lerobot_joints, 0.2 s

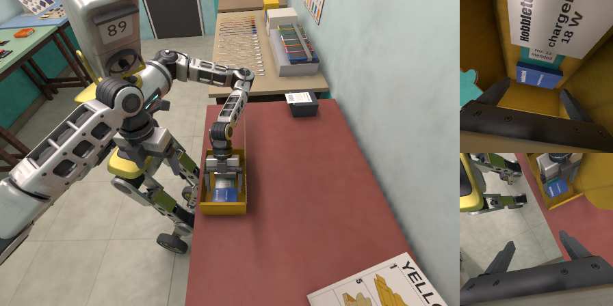R joints 135 62 -93 129 -50 104 -23, 263 -217 302, 0 0 -100, 100 8 0, 89. L joints 75 19 -91 109 -118 57 -159, 376 -101 54, 16 -54 -83, 96 29 0, 101. Torso joints 382. Base. Camera 564 -457 731, -25 59 -77, 95 32 -7
{"right_j1.pos": 135.1, "right_j2.pos": 61.8, "right_j3.pos": -92.8, "right_j4.pos": 129.1, "right_j5.pos": -49.6, "right_j6.pos": 104.2, "right_j7.pos": -22.7, "right_grip.pos": 81, "left_j1.pos": 74.5, "left_j2.pos": 18.7, "left_j3.pos": -91.4, "left_j4.pos": 109.4, "left_j5.pos": -117.9, "left_j6.pos": 56.7, "left_j7.pos": -158.6, "left_grip.pos": 92, "t1.pos": 382.0, "forward.pos": 0.0, "left.pos": 0.0, "turn_left.pos": 0.0}

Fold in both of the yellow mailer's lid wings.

{"right_j1.pos": 135.1, "right_j2.pos": 61.9, "right_j3.pos": -92.8, "right_j4.pos": 129.1, "right_j5.pos": -49.6, "right_j6.pos": 104.2, "right_j7.pos": -22.7, "right_grip.pos": 81, "left_j1.pos": 79.5, "left_j2.pos": 18.3, "left_j3.pos": -87.7, "left_j4.pos": 112.2, "left_j5.pos": -112.4, "left_j6.pos": 61.2, "left_j7.pos": -156.5, "left_grip.pos": 92, "t1.pos": 382.0, "forward.pos": 0.0, "left.pos": 0.1, "turn_left.pos": 0.0}
